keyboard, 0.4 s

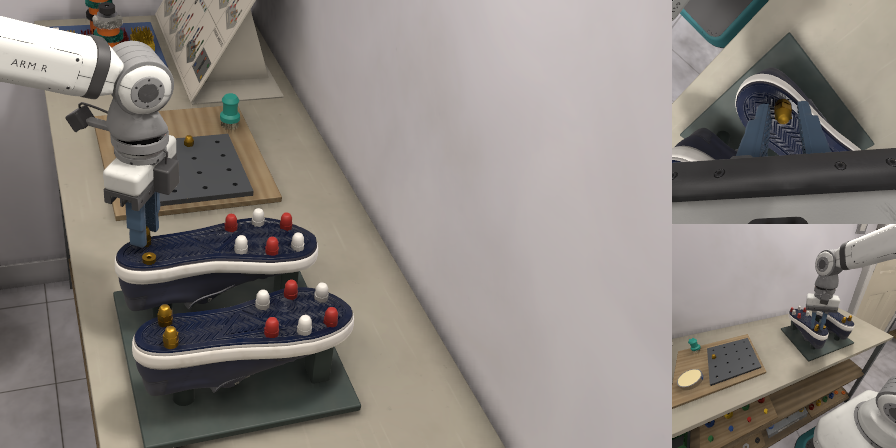R -184 725 922, 1 100 0, 29 0 96, 26. Base. Camera 1663, 6 60 80, 100 -10 0

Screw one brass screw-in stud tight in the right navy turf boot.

> r1 s1 x26
